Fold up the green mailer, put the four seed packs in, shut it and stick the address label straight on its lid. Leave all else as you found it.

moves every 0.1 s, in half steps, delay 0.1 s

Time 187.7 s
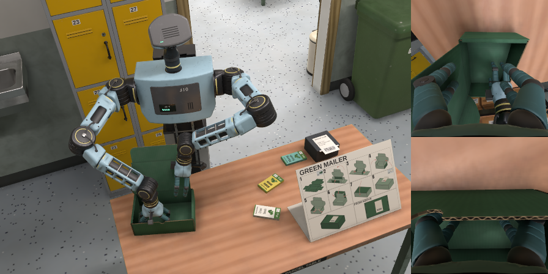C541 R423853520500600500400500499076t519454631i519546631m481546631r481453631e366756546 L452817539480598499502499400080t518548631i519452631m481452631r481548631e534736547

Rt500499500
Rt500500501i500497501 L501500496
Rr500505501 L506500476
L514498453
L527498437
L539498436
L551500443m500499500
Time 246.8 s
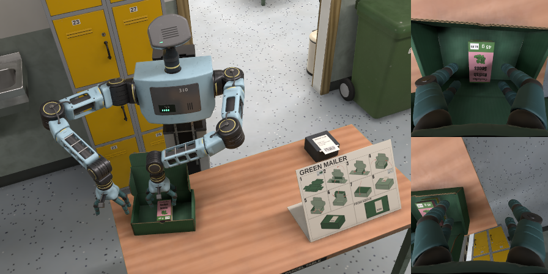C541 R386817515499600501400499508099t519441632i519557633m481557633r481442633e338739569 L432829531499600500400499492074t518545631i519455631m481455631r481545631e506756544

R535452514503526503500i500500498m500500498 L514412496500454500500
R535452514503526503500t500503499i500498499m500498499r500502499 L514410496500450500500t500505500i500495500m500495500r500505500
R535450514502524501500t500504500i500496500m500496500r500504500 L517410495500450500500m500496500
R535450514502524501500t500505500i500495500m500495500r500505500 L518408497502450499500t500505500i500495500m500495500r500505500
R535450514503524503500t500505500i500495500m500495500r500505500 L518408497502450499500t500503500
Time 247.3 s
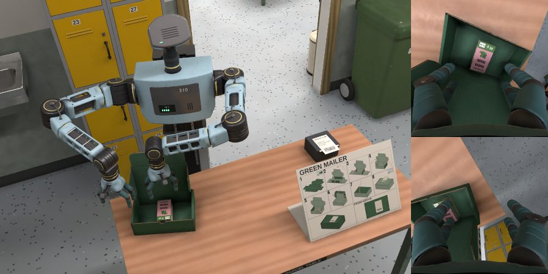C541 R393807517498600503404497526093t519446631i519555631m481555631r481444631e340736567 L435810530499600499408499460085t518551631i519450631m481450631r481551631e510747542

R535450514503524503500t500505500i500495500m500495500r500504500e517474485 L515408496501450498500t500505500i500495500m500495500r500505500
R535452514503526503500t500504500i500495500m500495500r500504500 L514410498499450498500t500503500
R535452514503526503500t500505500i500495500m500495500r500505500 L515412500499450498500t500505500i500495500m500495500r500505500
R535452514503526503500t500504500i500495500m500495500 L512414507500452500500t500503500r500504500
R535450514503524503500t500505500i500495500m500495500r500505500 L508414514500452500500t500505500i500494500m500494500r500506500
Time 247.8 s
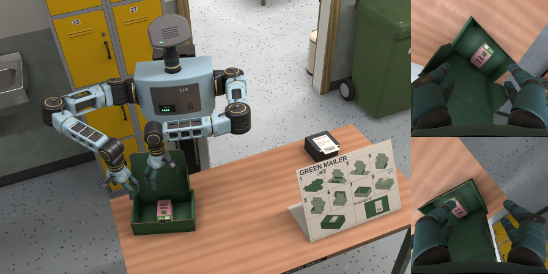C541 R400797520496600506410494543079t519453631i519548631m481548631r481450631e343731564 L438792529500600499428499430098t518557631i519444631m481443631r481557631e513738543

R535450514502524501500t500504500i500495500m500495500r500505500 L502416532500456500500r500504500
R533452516502524501500t500505500i500495500m500495500r500505500 L495416551502458499500t500504500i500495500m500495500r500505500
R533454516502526501500t500504500i500495500m500495500r500505500 L489426573500460500500
R534456520503526503500t500505500i500495500m500495500r500505500 L486440595500460500500t500503500i500497500m500497500r500503500
R535458522503526503500t500504500i500495500m500495500r500505500 L487462613500460500500
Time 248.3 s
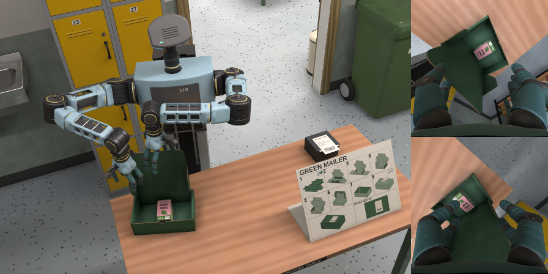C541 R406787522496600508419492558066t519459631i519541631m481541631r481457631e346727562 L437775537500600499453499412110t518563631i519437631m481437631r481563631e513730544

R534462526503524503500t500505500i500495500m500495500r500505500 L488480625502462499500t500502500i500498500m500498500r500502500
R530470525503524503500t500504500i500495500m500495500r500505500 L488492634502464499500r500501500
R525476524502524501500t500505500i500495500m500495500r500505500 L488502634502464499500t500501500i500499500m500499500r500501500
R523480523502524501500t500504500i500495500m500495500r500505500e514482496 L489520629500464500500
R521482523502526501500t500505500i500495500m500495500r500505500 L489538613500466500500
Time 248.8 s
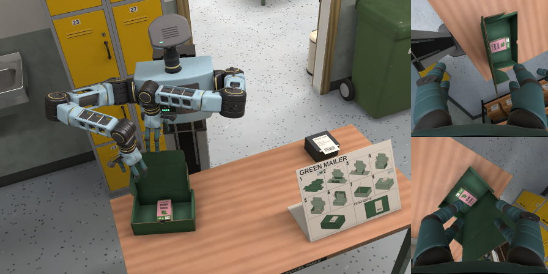C541 R412781527495599510431489571052t519466631i519535631m481535631r481463631e349723560 L434771562500600498478499402112t518566631i519434631m481434631r481566631e509723546

R521484523503526503500t500504500i500495500m500495500r500505500 L494542578501476502500
R521486523503524503500r500505500 L499530542
R515490517502516501500t500504499i500494499m500494499r500506499
R511494510t500510498i500485497m500485497r500514497
Rt500500501i500499500m500499500r500502500
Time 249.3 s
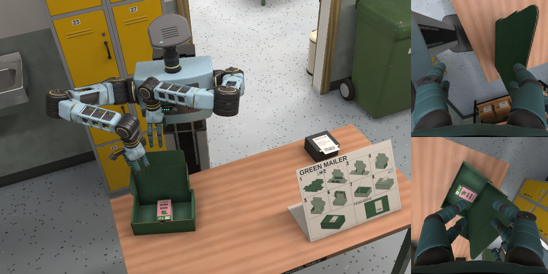C541 R416778531496599513443487581040t519472631i519528631m481528631r481470631e351720560 L433777574500600498492498400112t518566631i519434631m481434631r481566631e504722547

R501498504500502500500t500497501i500503501m500503501
R501498504r500495501
hold
Ri500502500m500502500
R506498507501504502500t500503499i500495499m500495499r500504499 L502512499
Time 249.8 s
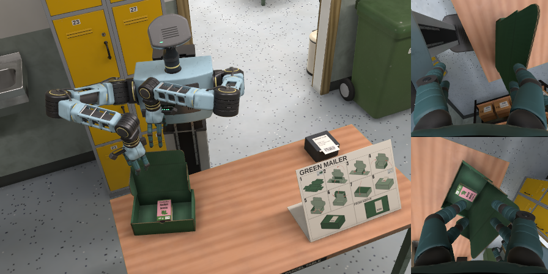C541 R416778531496599513444487582041t519471631i519528631m481528631r481472631e351720560 L433777575500600499491499400112t518566631i519434631m481434631r481566631e504722547

R511494518502512501500t500510498i500484496m500484496r500515497 L501536498
R517492526502520501500t500505500i500495500m500495500r500504500 L503560495498498499500
R521490534502524501500t500500501i500500501m500500501r500499500 L503572495496496499500
R521490534503526503500t500505499i500494499m500494499r500506499 L503576497494494500500
R522490536503526503500t500503500i500500501m500500501r500502501 L502578499494492502500
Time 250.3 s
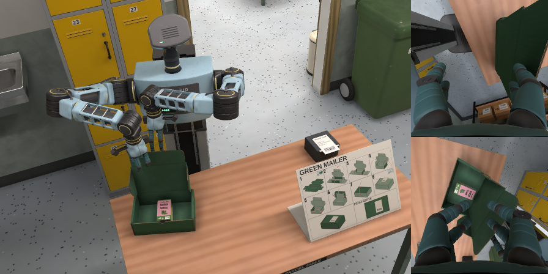C541 R418777535496599515453485587030t519476631i519522631m481522631r481477630e352719560 L433787573500600497493497400112t518566631i519434631m481434631r481566631e503725546

R522490536503526503500t500505499i500492498m500492498r500507499 L502578499494492502500
R522490536503526503500t500502501i500500501m500500501r500501501 L502578499494492500500
R522490536503526503500t500503501i500497501m500497501r500503501 L502576499494494500500
R521490534503526503500t500503501 L502576501494494500500
R521490534504526501500t500504500i500496501m500496501r500503501 L502564501494494502500
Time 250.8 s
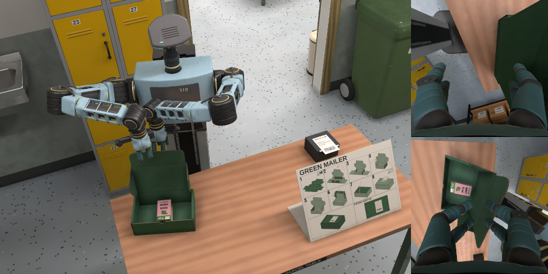C541 R422775542497598517470483594019t519482631i519517631m481517631r481483631e353717560 L433803573501600493498493400112t518566631i519434631m481434631r481566631e500730545

R521490534504526501500t500502499i500498499m500498499r500502499 L502540501
R522490536504526501500t500508497i500489496m500489496r500511496e509482504
R521488534503526503500t500504500i500496500m500496500r500504500e511480503
R522488536503526503500i500497501m500497501
R522490536503526503500t500501502i500499502m500499502r500500502
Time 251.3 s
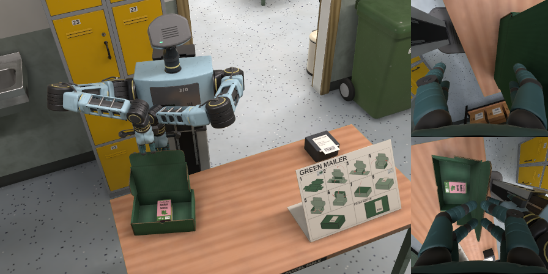C541 R426773548499598520488480597004t519489630i519509630m481509630r481490629e355714561 L433810572500600491500491400112t518566631i519434631m481434631r481566631e498732545

R518492528502522501500t500503501i500497501m500497501r500502501
Rt500505500i500495500m500495500r500504500
R506498509t500506500i500495500m500495500r500505500
Rt500505500r500505500
Rt500502499i500496498m500496498r500503499
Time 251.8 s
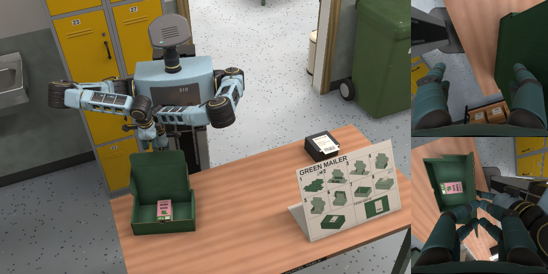C541 R429772552500598521500479598000t519493632i519507632m481506632r481492631e356712561 L433810572500600491500491400112t518566631i519434631m481434631r481566631e498732545

R503498503t500505498i500492497m500493497r500506498
hold
R503504503
R502516501
R502530501
R502536499t500504498i500494497
R501536498
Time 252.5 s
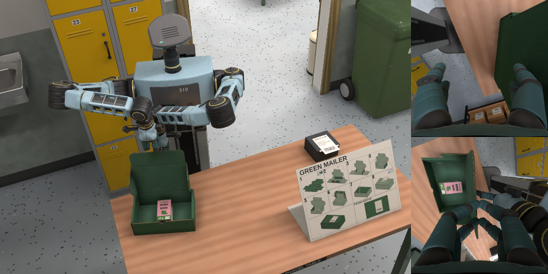C541 R429774552500598521500479598000t519494632i519506632m481505631r481493631e356712561 L433810572500600491500491400112t518566631i519434631m481434631r481566631e498732545

R502526491
R501516487t500503498
R501508481t500505498i500491496m500491496r500509496
R501508479t500505498
R500508477
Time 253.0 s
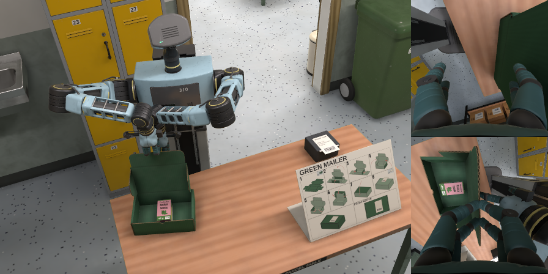C541 R429779550500598521500479598000t519495630i519505631m481504631r481494631e356714559 L433810573500600491500491400112t518566631i519434631m481434631r481566631e498732545

R501510479i500491496
R501512479t500505498m500491496
R501514481m500490496
R501516479m500492497
R501518479m500491496
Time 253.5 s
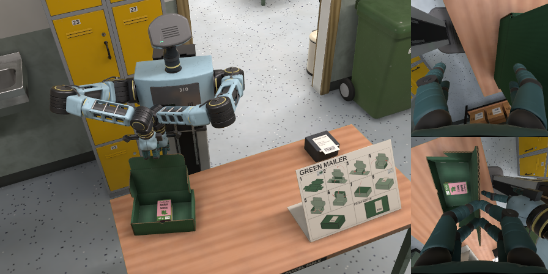C541 R429779545500598521500479598000t519495630i519504631m481504630r481494631e357715558 L433810573500600491500491400112t518566631i519434631m481434631r481566631e498732545

R501522479
R501524479
R500528477
R500532477
R500536477
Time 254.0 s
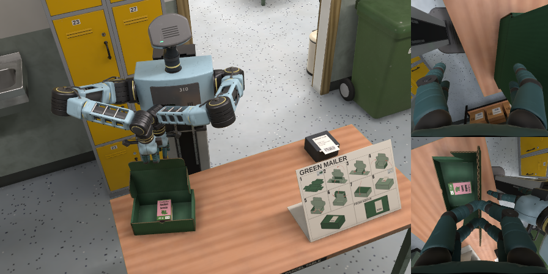C541 R429780540500598521500479598000t519495631i519504630m481503630r481494631e359716556 L433810573500600491500491400112t518566631i519434631m481434631r481566631e498732545

R501534479
R501532479m500493498
R501530481 L501498502
R501532481e511508489 L501498498
R501534481 L500498494
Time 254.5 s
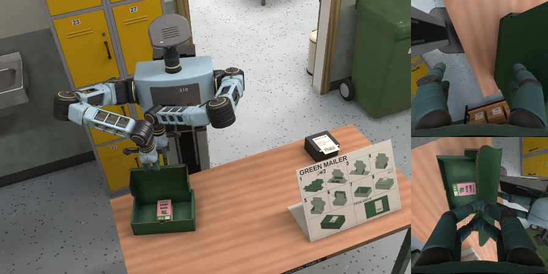C541 R429786535500598521500479598000t519495631i519502630m481502630r481495631e360719554 L433810572500600491500491400112t518566631i519434631m481434631r481566631e498732545

R501536481i500493497 L501500489
R502538485 L501500489
R501542489 L501500489
R500542494 L502498491
R500542500 L502498491
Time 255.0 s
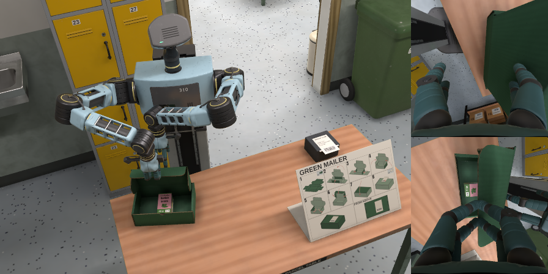C541 R429793531500598521500479598000t519494631i519503630m481502630r481494631e362721552 L433810570500600491500491400112t518566631i519434631m481434631r481565631e499732545

R501542504t500507497r500509496 L501498489502500499500
R502542508t500508497i500491496m500492496r500511495 L501498487r500503499
R501538510t500509496i500489495m500490495r500513494 L501498489t500503499r500504499
Rt500511496i500487494m500488494r500514494
Rt500512494i500486493m500487493r500516492 L501500496r500506498
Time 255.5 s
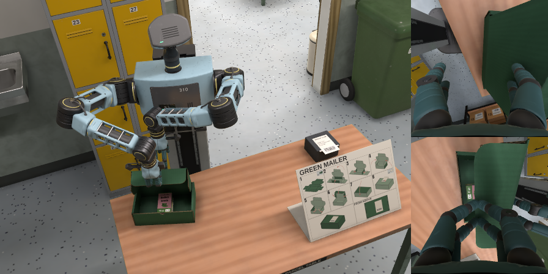C541 R429801530500598521500479598000t519492632i519504631m481503631r481492632e363725550 L433809568501600493500493400112t518563632i519434631m481434631r481562632e500732545

R502506506t500513494i500485493m500486493r500517492 Lt500505498r500507497
Rt500514493i500484492m500485492r500518491 Lt500506498r500508497
Rt500515493i500483491m500484491r500519490 Lr500509496
Ri500483490m500483490r500520489 Lt500507498r500509496
R502508501502500501500t500512494i500488493m500488493r500516492 L503502497r500510496
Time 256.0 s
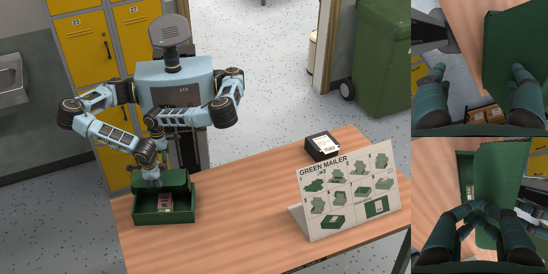C541 R429803531500598521500479598000t519491632i519502631m481502630r481492632e363725550 L433809568501600493500493400112t518564632i519434631m481434631r481563632e500732545

R502516499t500505497i500498498m500498498r500507497 L503504495500500500500t500507497
R503522495504502501500t500495498i500511500m500511500r500495499 L505506495502502501500r500509496
R502526493t500497500i500507501m500508501r500498500 L505506497r500507497
R502526491504502501500t500491500i500514501m500514501r500491500 L505506497504502501500t500502499
R502528493t500496500i500512502r500495500 L506506498
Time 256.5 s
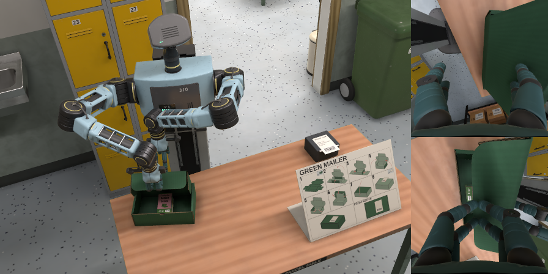C541 R429805529500597522501478597001t519489631i519506629m481506629r481490631e364727549 L433810567500600494500494400112t518569630i519434631m481434631r481568630e501733544

R502526493504502501500t500491500i500519502m500519502r500490500 L506506498504502499500t500499500r500503499
R502528493t500497500i500515502m500515502r500496500 L506508498504502499500t500497501r500502499
R502526493504502499500t500492500i500520501m500520501r500491500 L505508497t500496502r500501500
R502526491504502499500t500496500i500516500r500495500 L505508497506500500500r500499500
R503526487t500492500i500518499m500519500r500492500 L504508493t500498501r500499500
